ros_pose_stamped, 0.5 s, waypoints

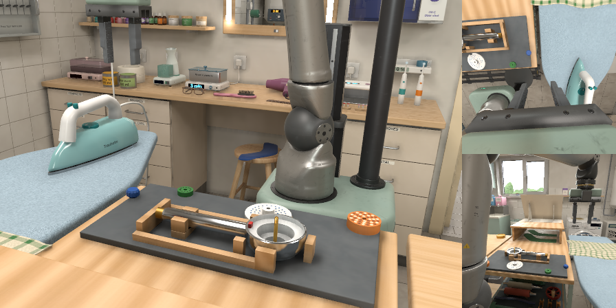R 317 -323 1150, 0 0 -100, 0 -100 0, 48. Camera 1005 137 1240, -89 -31 -33, -33 94 2
pose: {position: {x: 0.3171, y: -0.3234, z: 1.1502}, orientation: {x: 1.000, y: 0.000, z: 0.000, w: 0.000}}
gripper: {position: 0.0477}

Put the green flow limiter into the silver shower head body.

pose: {position: {x: 0.3214, y: -0.1978, z: 0.9924}, orientation: {x: 1.000, y: 0.000, z: 0.000, w: 0.000}}
